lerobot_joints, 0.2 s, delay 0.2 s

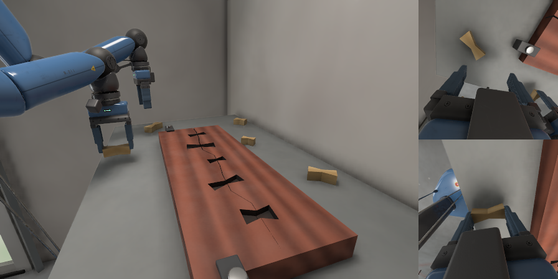R joints -45 10 92 0 -102 -36, 377 77 14, 0 0 -100, 99 -16 0, 69. L joints 11 15 99 0 -114 -11, 507 301 89, 0 0 -100, 0 -100 0, 94. Torso joints 755. Base. Camera 378 -546 228, 40 85 -34, 90 -44 -3
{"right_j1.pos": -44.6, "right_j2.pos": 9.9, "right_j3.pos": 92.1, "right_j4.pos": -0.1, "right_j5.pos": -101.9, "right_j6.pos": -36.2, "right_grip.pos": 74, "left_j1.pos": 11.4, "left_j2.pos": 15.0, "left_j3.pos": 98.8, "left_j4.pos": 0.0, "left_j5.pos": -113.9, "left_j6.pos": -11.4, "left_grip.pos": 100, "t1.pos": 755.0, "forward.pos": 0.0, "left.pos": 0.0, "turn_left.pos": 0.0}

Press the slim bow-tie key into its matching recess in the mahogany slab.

{"right_j1.pos": -34.4, "right_j2.pos": 9.7, "right_j3.pos": 100.1, "right_j4.pos": 0.2, "right_j5.pos": -110.0, "right_j6.pos": -49.3, "right_grip.pos": 64, "left_j1.pos": 11.3, "left_j2.pos": 15.0, "left_j3.pos": 98.8, "left_j4.pos": 0.0, "left_j5.pos": -113.9, "left_j6.pos": -11.3, "left_grip.pos": 100, "t1.pos": 754.9, "forward.pos": 0.0, "left.pos": 0.0, "turn_left.pos": 0.0}
